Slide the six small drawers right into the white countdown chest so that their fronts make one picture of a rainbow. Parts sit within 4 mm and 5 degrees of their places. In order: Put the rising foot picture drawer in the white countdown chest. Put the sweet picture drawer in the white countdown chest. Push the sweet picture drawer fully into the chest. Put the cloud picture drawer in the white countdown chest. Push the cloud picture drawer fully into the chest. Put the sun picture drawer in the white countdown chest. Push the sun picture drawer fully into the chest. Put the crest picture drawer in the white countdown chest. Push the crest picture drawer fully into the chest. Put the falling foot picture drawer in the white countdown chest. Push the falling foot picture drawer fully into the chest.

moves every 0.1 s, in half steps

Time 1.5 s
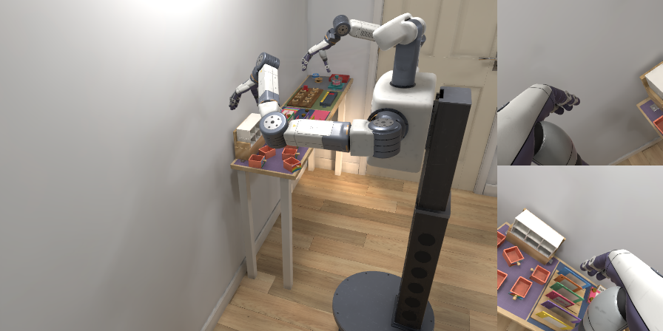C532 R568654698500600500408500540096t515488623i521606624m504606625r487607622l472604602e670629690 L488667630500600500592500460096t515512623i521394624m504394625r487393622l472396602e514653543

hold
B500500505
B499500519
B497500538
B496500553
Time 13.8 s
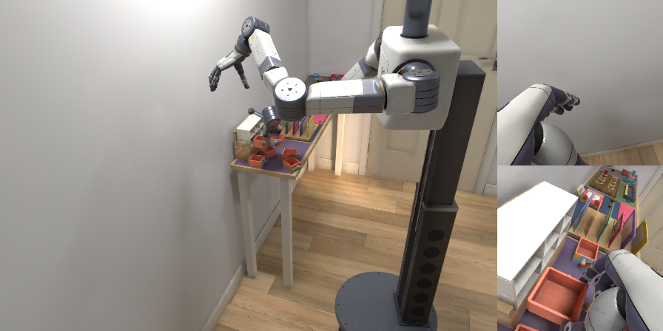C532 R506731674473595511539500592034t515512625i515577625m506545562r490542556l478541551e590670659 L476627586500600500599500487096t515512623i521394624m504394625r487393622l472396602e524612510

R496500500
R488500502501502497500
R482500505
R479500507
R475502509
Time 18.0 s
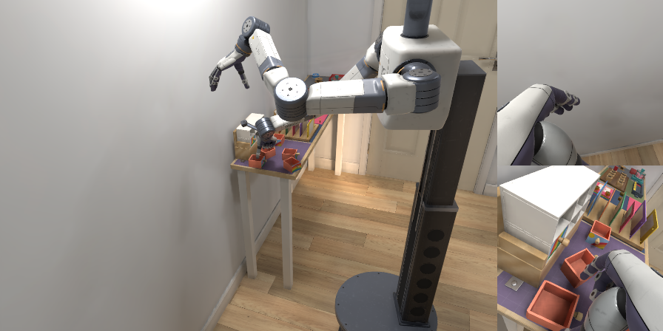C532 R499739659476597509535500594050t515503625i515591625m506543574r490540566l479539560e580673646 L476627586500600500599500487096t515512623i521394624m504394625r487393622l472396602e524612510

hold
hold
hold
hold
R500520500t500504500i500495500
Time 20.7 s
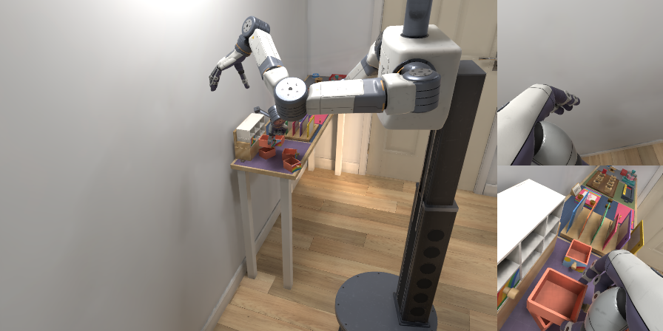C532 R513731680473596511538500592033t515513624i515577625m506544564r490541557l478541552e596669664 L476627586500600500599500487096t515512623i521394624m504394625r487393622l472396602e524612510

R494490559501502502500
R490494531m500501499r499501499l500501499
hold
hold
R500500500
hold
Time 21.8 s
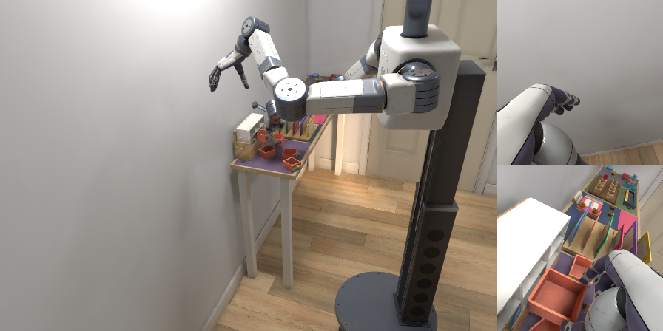C532 R510730689473596512538499592034t515513624i515577625m506545562r490542556l478542551e594667665 L476627586500600500599500487096t515512623i521394624m504394625r487393622l472396602e524612510

R472500511
R467500514
R463500516
R465502515
R470500512
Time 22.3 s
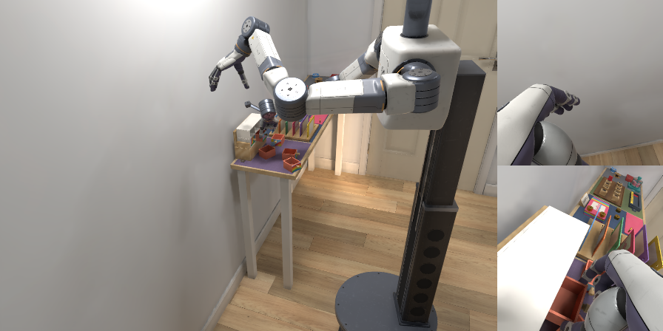C532 R502730692474596511539500592034t515513624i515577625m506545562r490542556l478542551e586666662 L476627586500600500599500487096t515512623i521394624m504394625r487393622l472396602e524612510

R479500507
hold
hold
hold
R501502502t500514499i502486498r500501500
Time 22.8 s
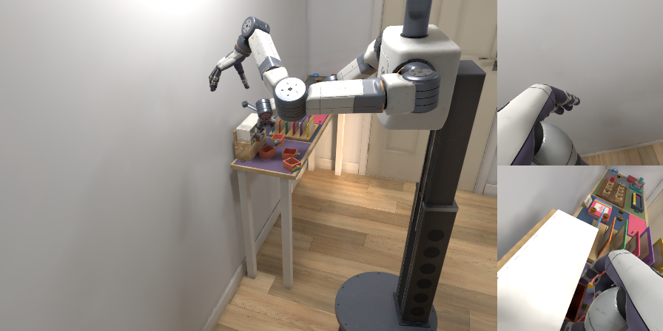C532 R499730693474596511539500592034t515513624i515577625m506545562r490542556l478542551e583665660 L476627586500600500599500487096t515512623i521394624m504394625r487393622l472396602e524612510

R498502501t500505500i501495500
R498502501t500499500i500501500r500499500
Rt500497500i499503500r500499500
R502502499t501495500i500505500
R507502496t501489500i500513500m500499505r500499504l501498504
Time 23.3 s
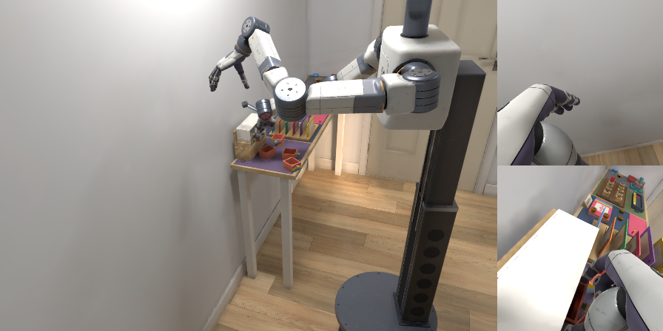C532 R499730693474596511538500592041t515508625i515582626m506545562r490542556l478542551e583665660 L476627586500600500599500487096t515512623i521394624m504394625r487393622l472396602e524612510

R523504487t500492500m500498507l500499503
R537504476t500496500i500506500m500499508r500499507l501498506
R537504460m500500506l500499503e537514513
R524500449t500501500m500500505r500500504l500500503e524510505
R501500446r500500502l500500502
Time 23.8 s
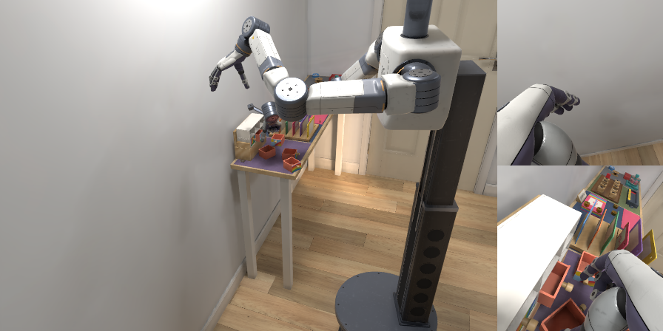C532 R506731685473596512538500592050t515502625i515591626m506543573r490540564l478540557e589668662 L476627586500600500599500487096t515512623i521394624m504394625r487393622l472396602e524612510

R484502452r500500502
R467502475
R461500500l501500501
R463498512
R472500511
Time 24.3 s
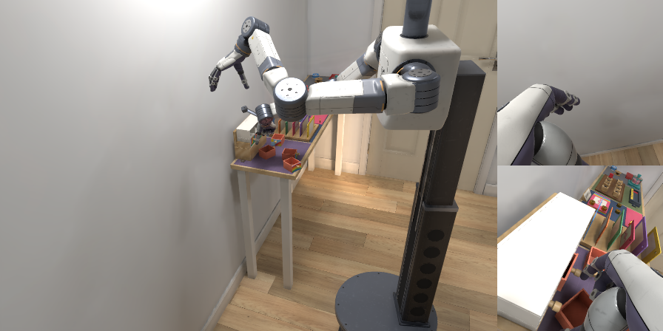C532 R499731681474596511539500592050t515502625i515591626m506543574r490540566l479539559e583668657 L476627586500600500599500487096t515512623i521394624m504394625r487393622l472396602e524612510

R484500509
hold
hold
hold
R520504498500488500500i500500499
R537508497500474500500
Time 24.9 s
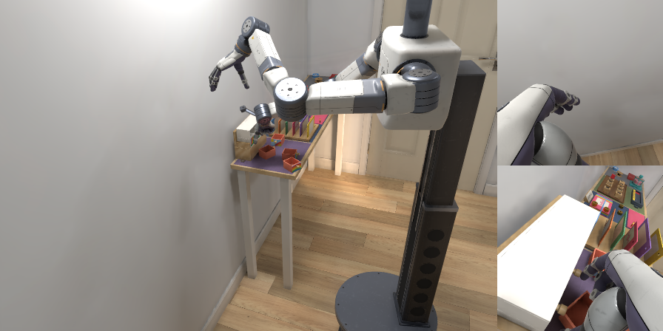C532 R497731682474596511538500592050t515502625i515591626m506543574r490540566l479540559e582667657 L476627586500600500599500487096t515512623i521394624m504394625r487393622l472396602e524612510

R545512502500450500500
R538514510499430498500e591482575
R533516518499418498500e589466578
R527518519499416498500e577456571
R524520518499416498500e565454562
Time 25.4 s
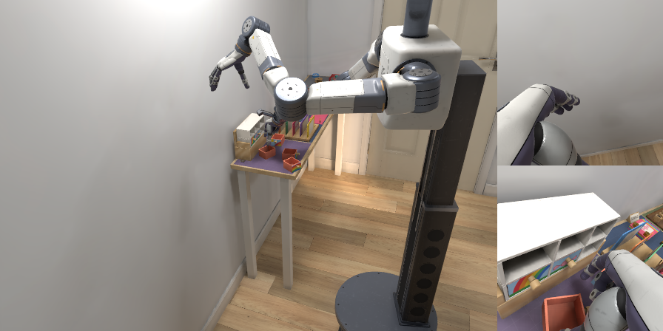C532 R507735684473596495481499598050t515502625i515591625m506543574r490540566l479540559e603663674 L476627586500600500599500487096t515512623i521394624m504394625r487393622l472396602e524612510

R522524518499420498500e548454551
R518526515500436500500e529466534
R511528512500456500500
R506520506500476500500
hold
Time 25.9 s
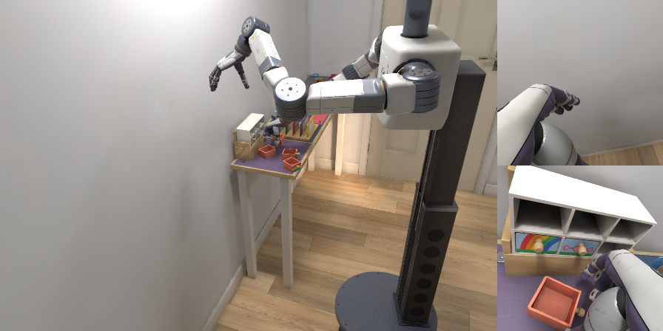C532 R511741686480597484438500578050t515502625i515591625m506543574r490540566l479540559e610656681 L476627586500600500599500487096t515512623i521394624m504394625r487393622l472396602e524612510

hold
hold
hold
R500522500t500504500i500493501
R498542501
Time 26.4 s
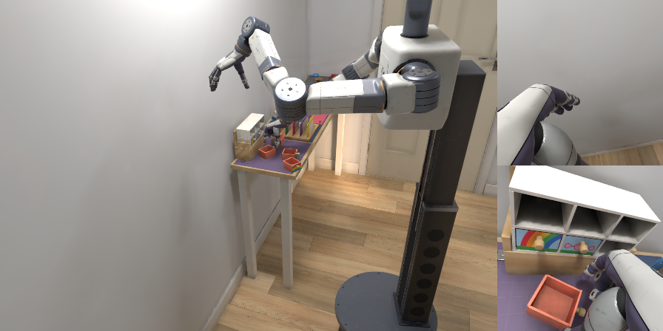C532 R511744686480597484437500578046t515504625i515587625m506543574r490540566l479540559e609656681 L476627586500600500599500487096t515512623i521394624m504394625r487393622l472396602e524612510

R499546498t500504500i500494500
R498532501t500504500i500496500
R500516500i500496500
R500506500t500503500i500495500
Rt500503500i500495500
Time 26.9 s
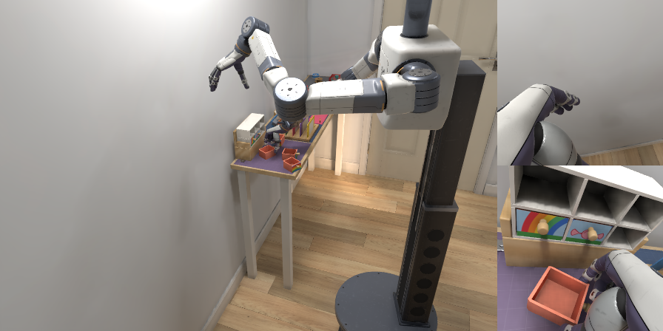C532 R511749686480597484437500578037t515509625i515579626m506543574r490540566l479540559e608660677 L476627586500600500599500487096t515512623i521394624m504394625r487393622l472396602e524612510

Rt500503500i500495500
Rt500499500i500499500
Rt501506500i501494499m500500499
Rt501513499i502487498m500500497r500500497l500500498
Rt501519498i502483497
Rm500500497r500500497l501500497
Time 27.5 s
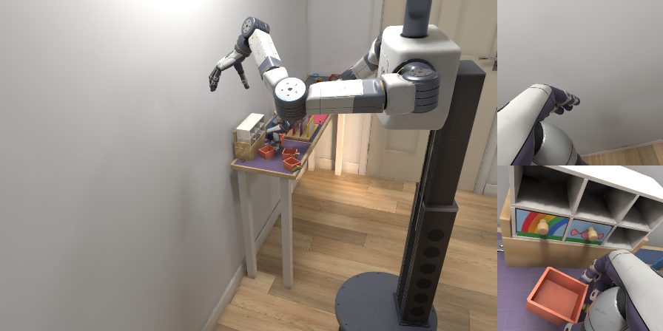C532 R511749686480597484437500578034t515511624i516576625m506543571r490540563l479540557e608661677 L476627586500600500599500487096t515512623i521394624m504394625r487393622l472396602e524612510

R500496500t500519498i501482497m500500497r500500497
R501472502t501519498m500500497l501501498
R504448502500504500500m500500497r500500497l500500498
R515430503500524500500m500500497l500500498e525470527
R527426503498548501500m500500497r500501497l500500498e526478522
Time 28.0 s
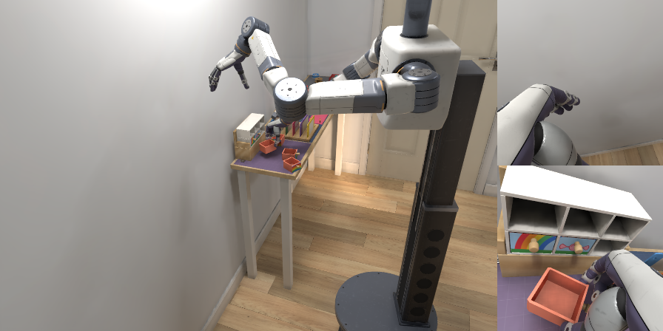C532 R512739687478597486445500584033t515512625i515576625m506543566r490540560l479540554e610657681 L476627586500600500599500487096t515512623i521394624m504394625r487393622l472396602e524612510

R536434511499566503500
R540448521499574503500m500501497r500501498l500501498
R536454530499576503500
R527456535499578503500r500501498
R516456539499576503500e469512486
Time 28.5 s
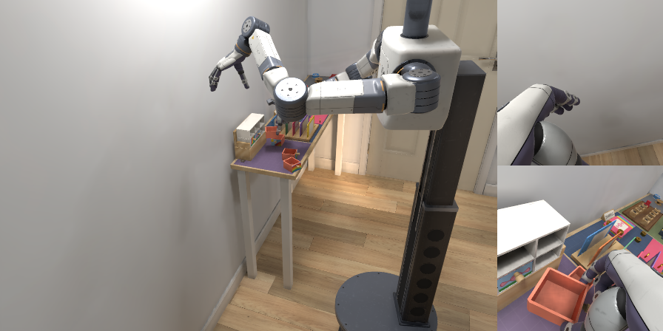C532 R520726694471596502505500600034t515512625i515576625m506544563r490542557l478541552e613657681 L476627586500600500599500487096t515512623i521394624m504394625r487393622l472396602e524612510

R503456542499572503500
R489462541501556502500
R481476532500538500500
R486488520500520500500
R493496508
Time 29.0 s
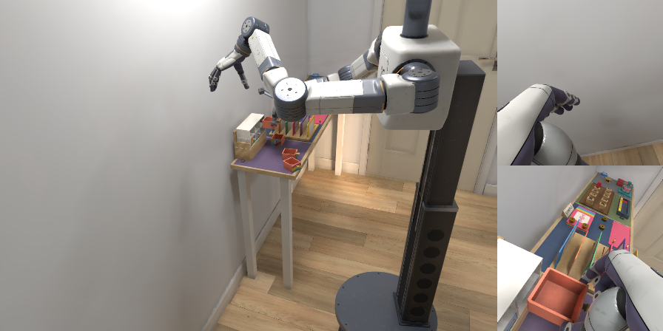C532 R518719702472595512540500592034t515512625i515576625m506544563r490542556l478541551e604659677 L476628586500600500599500487096t515512623i521394624m504394625r487393622l472396602e524612510

hold
hold
hold
R495500503502498499500
R490500506501496497500
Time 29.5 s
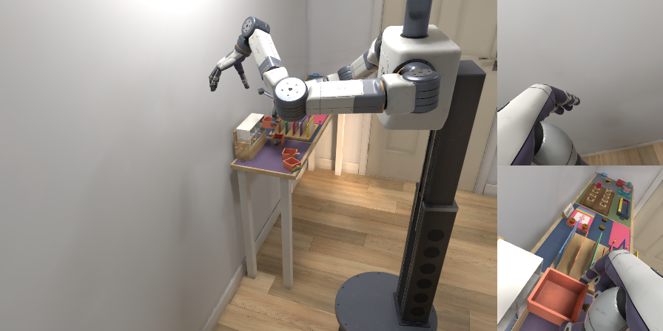C532 R518719702472595512539499592034t515512625i515576625m506544563r490542556l478541551e603659677 L476627586500600500599500487096t515512623i521394624m504394625r487393622l472396602e524612510

R483500507
R480500509
R475500512
R470500512
R466500513
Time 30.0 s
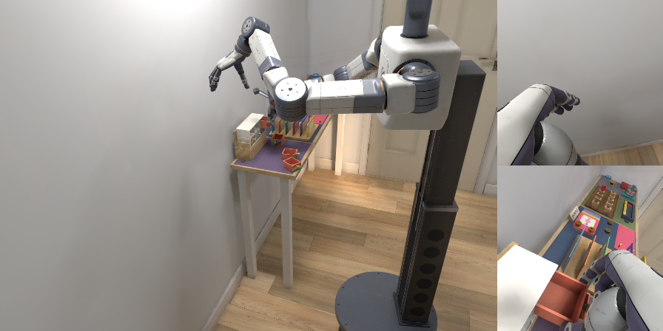C532 R513719705473596512538499592034t515512625i515576625m506544563r490542556l478541551e598660675 L476627586500600500599500487096t515512623i521394624m504394625r487393622l472396602e524612510

R462500515
R467500514
R475502512
R485500506
hold
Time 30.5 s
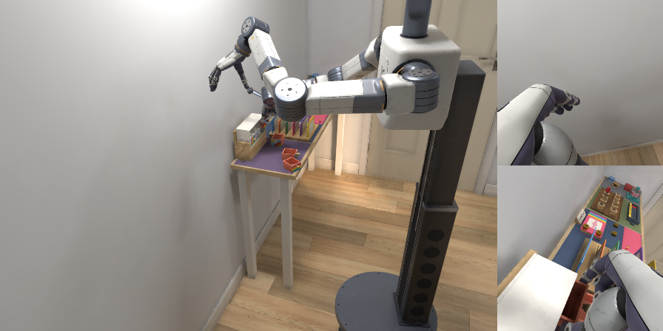C532 R505719708473596512538499592034t515512625i515576625m506544563r490542556l478541551e591659672 L476627586500600500599500487096t515512623i521394624m504394625r487393622l472396602e524612510

hold
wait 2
R500502500t501514499i502486498r500501500l500501500
R498502501t500505500i500495500l500501500
R498502501t500499500i500501500r500499500l500499500
Rt500497500i500503500r500499500l500499500
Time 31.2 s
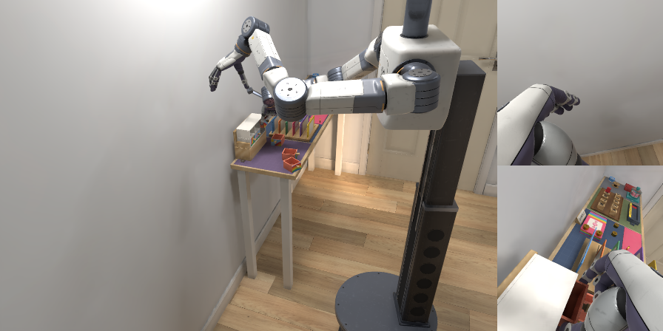C532 R505719708473596512538499592036t515510625i514577626m506544563r490542556l478542551e590659671 L476627586500600500599500487096t515512623i521394624m504394625r487393622l472396602e524612510

R502502499t500495500i500505500
R507502496t500488499i500515499m500499505r500500503l500500503
R524502486t500492500i500512500m500500506r500499504l501499503
R539500475t500498500i500507500m500500507r500499507l501499506
R539500459m500500506e538504515
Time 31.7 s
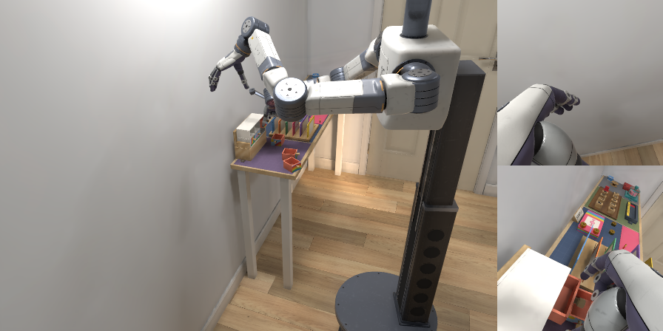C532 R509720705473596512538499592053t515500624i514592626m506544569r491541561l478540555e595660673 L476628586500600500599500487096t515512623i521394624m504394625r487393622l472396602e524612510

R525500447m500499505r500500504l500499504e525504507
R500500444m500500503l500500502
R481500451r500500502
R465500474
R461502500
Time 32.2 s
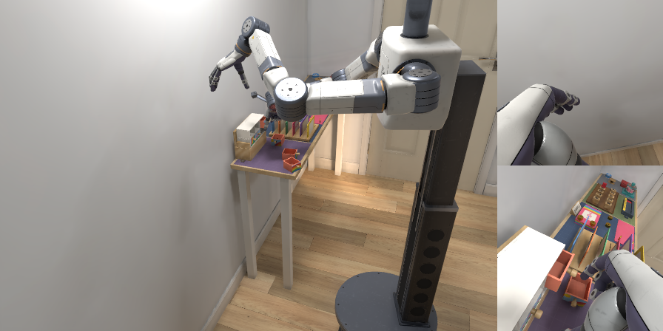C532 R509720694473595512538499592050t514502625i514591626m506544574r491540566l478539559e594662671 L476627586500600500599500487096t515512623i521394624m504394625r487393622l472396602e524612510

R464500514
R473500513
R484498509
hold
hold
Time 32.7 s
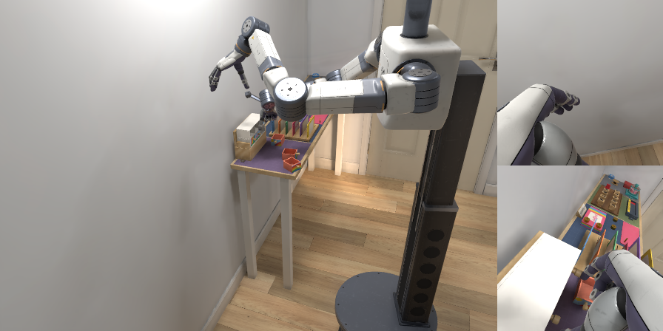C532 R503719696473596512538499592050t515502625i514591626m506544574r490540566l478539559e589661668 L476627586500600500599500487096t515512623i521394624m504394625r487393622l472396602e524612510

Ri501500500
hold
hold
hold
R521504493498492497500
R541506488497480490500
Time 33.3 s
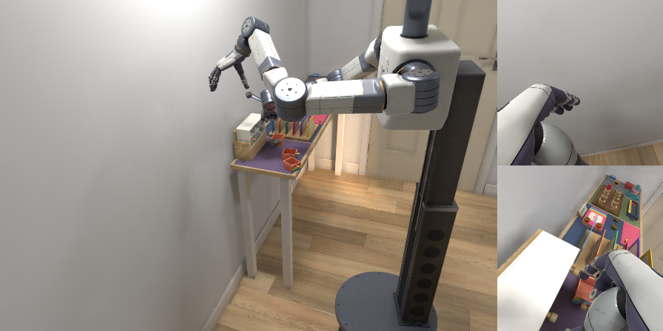C532 R505720695474596510535499594050t515502625i515591626m506544574r490540566l478539559e590662669 L476628586500600500599500487096t515512623i521394624m504394625r487393622l472396602e524612510

R556510489494460478500
R559514494493442467500
R552520498494432462500e549466546
R545524502499430462500e537464541
R534526508505428460500
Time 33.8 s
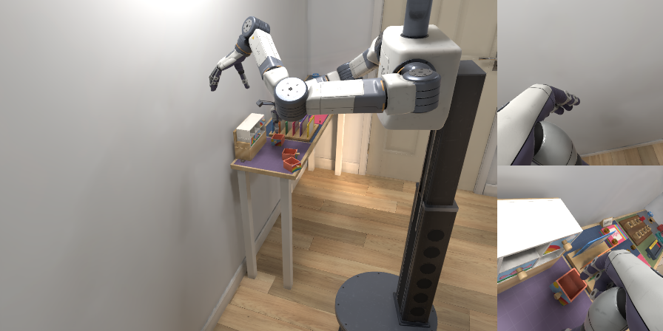C532 R519724694500600501485499599050t515502625i515591626m506544574r490540566l478539559e603656679 L476627586500600500599500487096t515512623i521394624m504394625r487393622l472396602e524612510

R529530511509428460500
R522532515513430463500
R518534520517430465500
R508536526523428468500
R496536530527430471500
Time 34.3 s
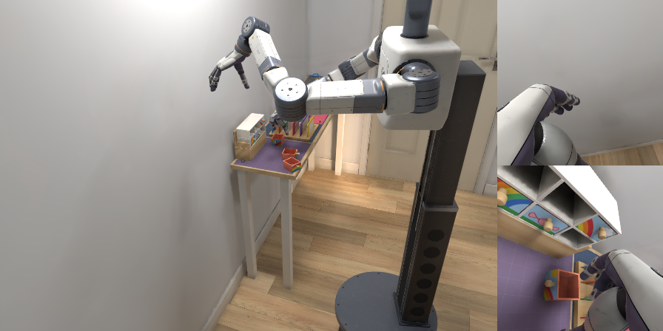C532 R524732699523595520435499576050t515502625i515591626m506544574r490540566l478539559e605652683 L476627586500600500599500487096t515512623i521394624m504394625r487393622l472396602e524612510

R484536532531430473500
R474534531531434478500
R474536524526446485500
R481536515517464493500
R492526507508482498500e491506492
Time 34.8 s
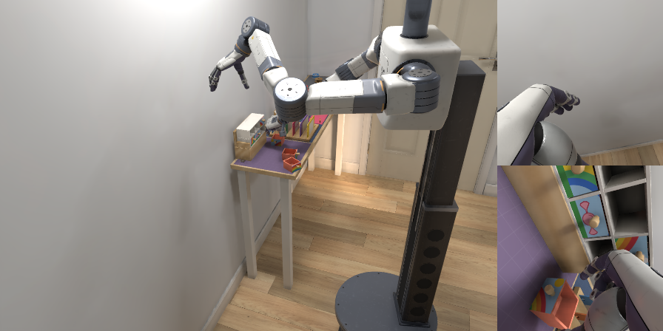C532 R519741707520582553406500534050t515502625i515591626m506544574r490540566l478539559e602654680 L476627586500600500599500487096t515512623i521394624m504394625r487393622l472396602e524612510

R499510503504494500500e495500499
hold
hold
R500500500
R500512500t501504500i500496500
R500534500498502501500
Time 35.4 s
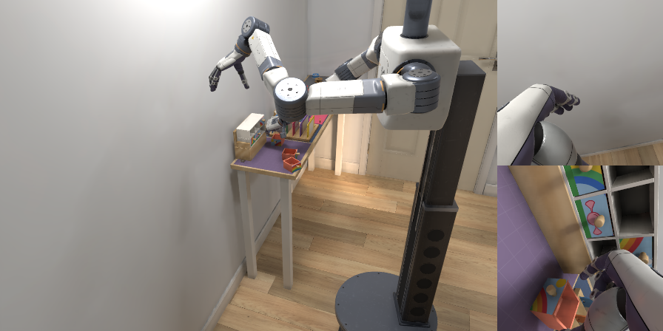C532 R519742707519582554406500533049t515503625i515590626m506544574r490540566l478539559e601655680 L476627586500600500599500487096t515512623i521394624m504394625r487393622l472396602e524612510

R499546498t500504500
R500540500t500504500i500496500
R498524501t500504500
R500510500t500504500i500496500
Rt500503500i500496500
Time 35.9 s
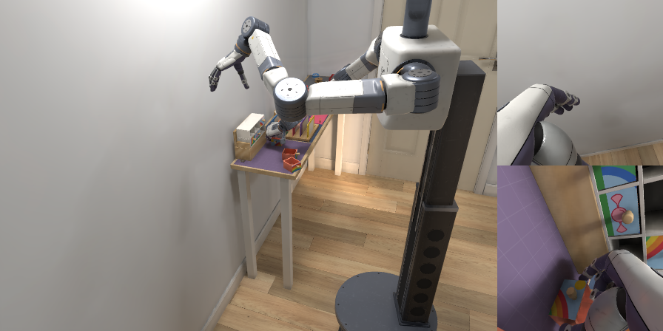C532 R519750707519582553406500534039t515510625i515584626m506544574r490540566l478539559e599659676 L476627586500600500599500487096t515512623i521394624m504394625r487393622l472396602e524612510

Rt500503500i500496500
Rt500503500i500496500
Rt500503500i500495500
Rt500501500i500498500
Rt500508499i500492499m500500498r500500498l501500499
Rt501515498i501486498m500500497r500500497l501500497
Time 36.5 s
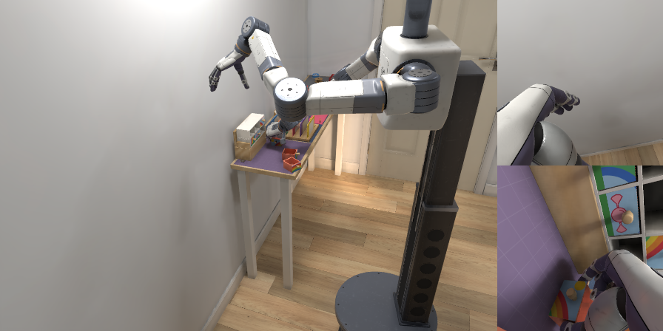C532 R519750707519582554406500534035t515512624i515580626m506544574r490540565l479539559e599659676 L476627586500600500599500487096t515512623i521394624m504394625r487393622l472396602e524612510

Rt501517498i501484497m500500497
R500486500t501519498i502481497m500500497r500500497l500500497
R500460500m500500497r499500497
R503436489500488500500t501519497m500500497l500500498
R508426470500468500500m500500497r500500497l500501498
